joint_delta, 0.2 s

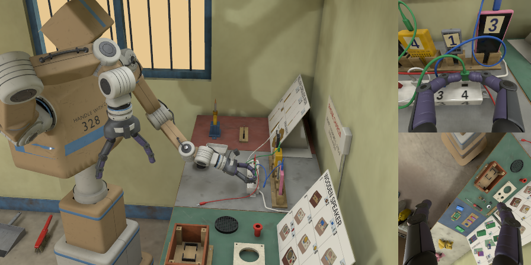R joints 145 31 -115 107 -84 45 107, 342 -260 1251, 0 0 -100, 64 77 0, 126, tips 0 -74 146, 0 74 147. L joints 17 22 -43 65 34 -21 131, 560 364 866, 90 24 -37, 26 -97 0, 11, tips 0 15 130, 0 -13 130. Torso joints 613. Base. Camera 858 -1056 1854, -32 82 -48, 93 36 -1

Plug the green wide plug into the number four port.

Ri500500500 L499501502502493494502489t500493496i500512494 B500500500
